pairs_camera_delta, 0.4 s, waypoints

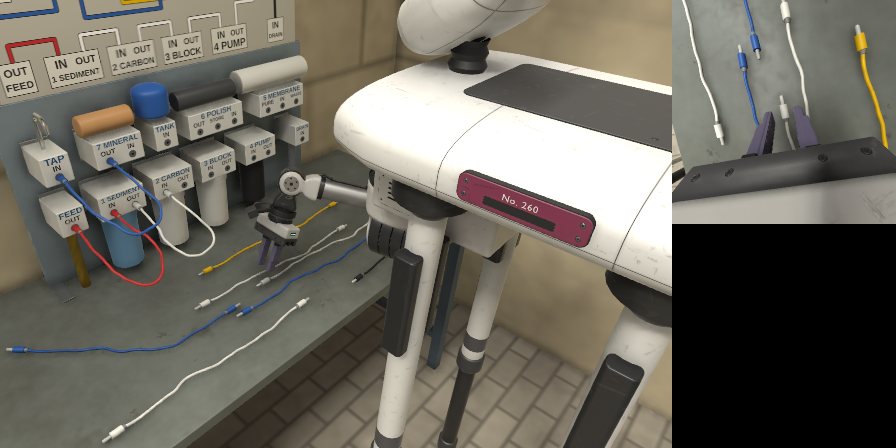R -179 101 1280, -32 92 24, -72 -40 57, 28. Base. Camera 855, 3 -83 -55

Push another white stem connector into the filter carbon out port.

position x=-2 y=+42 z=+23 rotation rx=+0.0 ry=-0.7 rz=+0.1 | base forward=+0 left=+0 turn_left=+0.0
